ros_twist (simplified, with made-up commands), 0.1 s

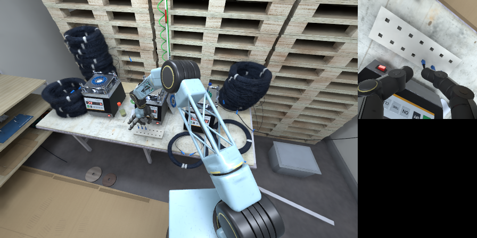R 733 429 116, -1 -1 -100, -29 96 -1, 13, tips 0 -19 176, 30 125 157, 0 17 178, -30 125 157. Base. Head -2 50. Camera 18 201 989, 65 -2 -76, -4 -100 0

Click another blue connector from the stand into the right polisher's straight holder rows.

twist: {linear: {x: 0.003, y: 0.046, z: -0.042}, angular: {x: 0.00, y: 0.00, z: 0.00}}
gripper: {position: 0.013}
thumb: {thumb_x: 0.000, thumb_y: 0.000, thumb_z: 0.000}
index: {index_x: 0.000, index_y: 0.000, index_z: 0.000}
middle: {middle_x: 0.000, middle_y: 0.000, middle_z: 0.000}
ring: {ring_x: 0.000, ring_y: 0.000, ring_z: 0.000}
cmd_vel: {linear: {x: 0.000, y: 0.000}, angular: {z: 0.00}}
head: {pan: 0.00, tilt: 0.00}
